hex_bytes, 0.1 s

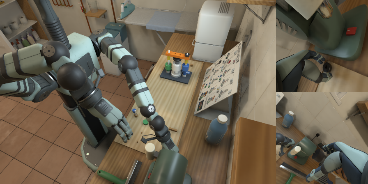R -109 466 276, 0 100 0, 82 0 -57, 81, tips 13 -10 103, 18 89 104, 3 90 105, -11 90 102. L 72 851 324, 0 100 0, -63 0 78, 40, tips 13 -13 104, 20 -66 105, 6 -65 105, -8 -34 55. Base. Camera 883, -7 75 66, 100 9 0

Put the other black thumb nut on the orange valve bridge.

800800800800800800000800800800800800800800800800800800800802806810800800800828800800800800800800800800800800800800800800800
